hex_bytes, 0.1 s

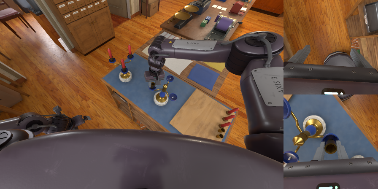R 75 564 386, 0 100 -1, -98 -1 -18, 30. L -376 619 144, -16 95 26, 86 0 51, 110. Base. Camera 1541, 0 88 48, 100 0 0

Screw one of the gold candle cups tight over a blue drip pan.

8008008008027F6813A12800800800800800800000800800800
